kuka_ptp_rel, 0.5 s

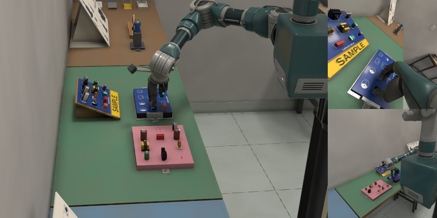R joints 83 49 -105 107 -121 104 -33, 489 -262 51, 0 0 -100, 6 -100 0, 29, tips 16 25 125, 24 69 125, 6 68 125, -10 40 66, -21 39 60. Torso joints 680. Base. Camera 575 1558 954, -6 -89 -46, -100 6 3

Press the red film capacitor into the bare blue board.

PTP_REL {A1 7.63, A2 -6.70, A3 -4.57, A4 1.77, A5 8.70, A6 1.77, A7 6.69}
GRIP(20.9)
SET_thumb({thumb_x -0.9, thumb_y 4.1, thumb_z -1.0})
SET_index({index_x -0.5, index_y -3.3, index_z 0.0})
SET_middle({middle_x 0.0, middle_y -4.0, middle_z 0.1})
SET_torso({t1 -4.7})
